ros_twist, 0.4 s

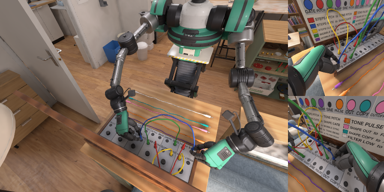R 677 -35 91, -14 59 -80, 98 18 -4, 0, tips 13 36 124, 16 57 125, 7 44 66, -10 42 59, -22 41 54. L 632 195 82, -16 -58 -80, -97 24 2, 0, tips 14 -37 124, 17 -56 126, 7 -45 63, -10 -43 56, -22 -42 51. Base. Camera 877 145 635, -57 -37 -73, -46 88 -8

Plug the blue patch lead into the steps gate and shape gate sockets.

right_twist: {linear: {x: 0.000, y: 0.000, z: 0.000}, angular: {x: 0.00, y: 0.00, z: 0.00}}
right_gripper: {position: 0.000}
right_thumb: {thumb_x: 0.000, thumb_y: 0.000, thumb_z: 0.000}
right_index: {index_x: 0.000, index_y: 0.000, index_z: 0.000}
right_middle: {middle_x: 0.000, middle_y: 0.000, middle_z: 0.000}
right_ring: {ring_x: 0.000, ring_y: 0.000, ring_z: 0.000}
right_little: {little_x: 0.000, little_y: 0.000, little_z: 0.000}
left_twist: {linear: {x: -0.002, y: 0.001, z: 0.004}, angular: {x: -0.08, y: 0.00, z: 0.00}}
left_gripper: {position: 0.000}
left_thumb: {thumb_x: -0.002, thumb_y: 0.026, thumb_z: 0.009}
left_index: {index_x: -0.005, index_y: -0.025, index_z: 0.010}
left_middle: {middle_x: 0.000, middle_y: 0.000, middle_z: 0.000}
left_ring: {ring_x: 0.000, ring_y: 0.000, ring_z: 0.000}
left_little: {little_x: 0.000, little_y: 0.000, little_z: 0.000}
cmd_vel: {linear: {x: 0.000, y: 0.000}, angular: {z: 0.000}}
